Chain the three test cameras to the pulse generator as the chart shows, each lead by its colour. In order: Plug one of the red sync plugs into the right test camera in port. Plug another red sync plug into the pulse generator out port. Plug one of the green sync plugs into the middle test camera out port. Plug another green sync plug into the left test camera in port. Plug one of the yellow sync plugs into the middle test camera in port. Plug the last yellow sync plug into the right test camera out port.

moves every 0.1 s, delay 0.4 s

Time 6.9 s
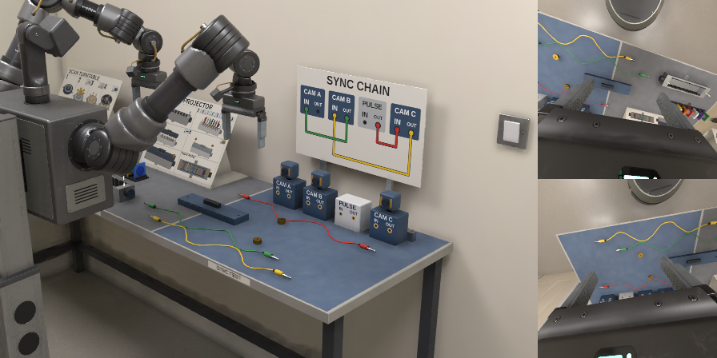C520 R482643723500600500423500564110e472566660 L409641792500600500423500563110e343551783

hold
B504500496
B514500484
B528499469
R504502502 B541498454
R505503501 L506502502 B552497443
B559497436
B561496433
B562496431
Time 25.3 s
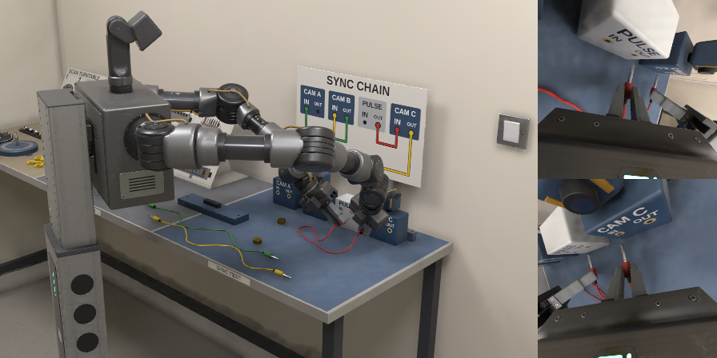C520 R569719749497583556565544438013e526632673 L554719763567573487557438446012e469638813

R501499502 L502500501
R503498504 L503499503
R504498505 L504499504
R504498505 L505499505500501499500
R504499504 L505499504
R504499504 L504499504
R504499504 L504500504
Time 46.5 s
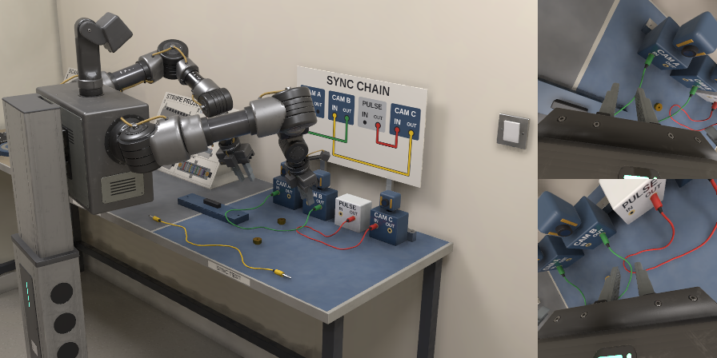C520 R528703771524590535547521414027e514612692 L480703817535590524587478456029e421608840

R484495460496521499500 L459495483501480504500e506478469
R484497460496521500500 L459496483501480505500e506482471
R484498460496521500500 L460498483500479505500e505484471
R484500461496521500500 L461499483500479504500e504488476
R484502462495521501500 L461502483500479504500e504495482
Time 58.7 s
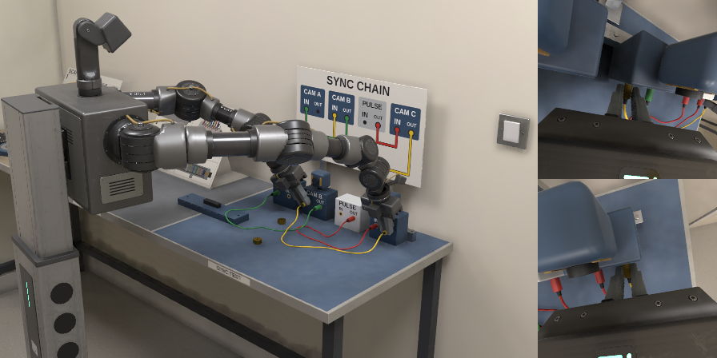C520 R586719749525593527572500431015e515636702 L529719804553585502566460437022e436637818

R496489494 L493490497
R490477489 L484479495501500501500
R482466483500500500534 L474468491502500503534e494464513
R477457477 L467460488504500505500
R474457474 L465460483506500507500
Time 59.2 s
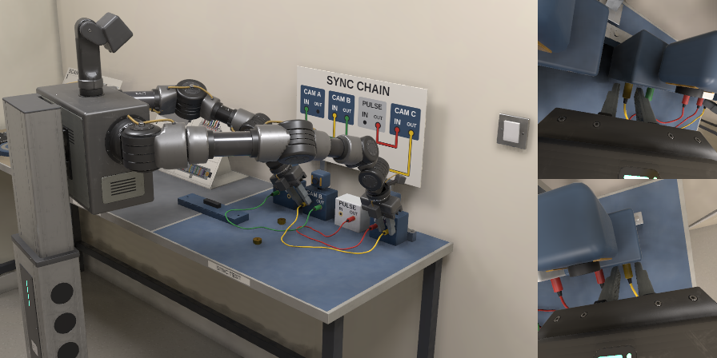C520 R586718749526593528572500431027e516635699 L528718804554584502566459437026e436636819

R475462475 L468465482507500508500
R478469478 L473471483506500507500
R483479483 L480479487504500505500
R488486488 L487486491
R494493494 L493493495
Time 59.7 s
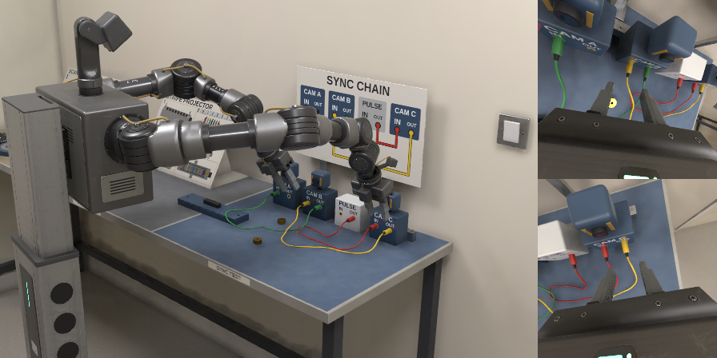C520 R577701739527592528572500431049e517621680 L515702798548587507568468435053e433621824

R498497498 L497497498
hold
L500500500
hold
hold
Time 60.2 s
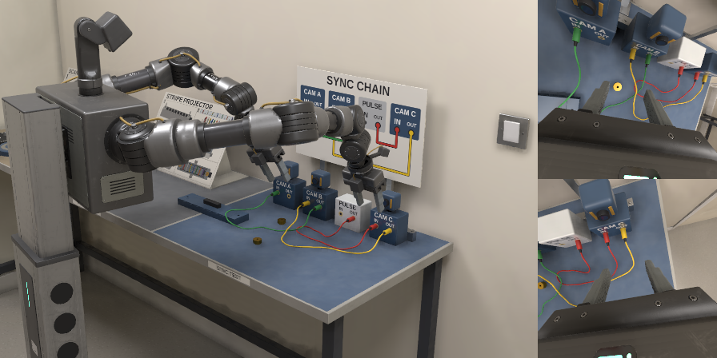C520 R571693733526592528572500431061e515614667 L507695793543589511570474433060e433611821

hold
hold
hold
hold
hold
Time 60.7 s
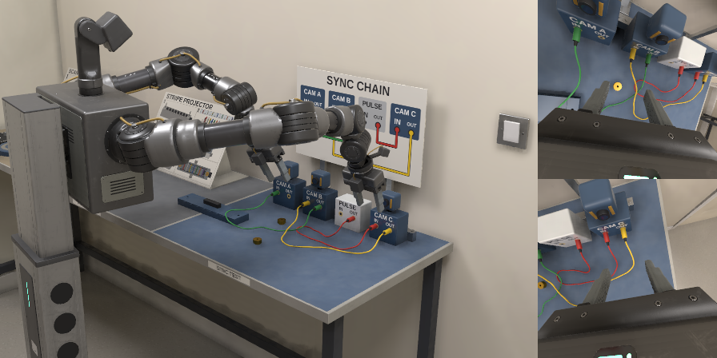C520 R571693733526592528572500431061e515614667 L507694793543590511570475433060e433611821

hold
hold
hold
hold
hold
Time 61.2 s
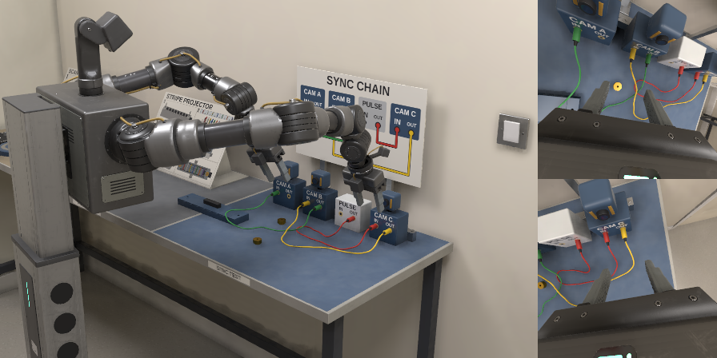C520 R571693733526593528572500431061e515614667 L508695793543590511570475433060e433611821

done
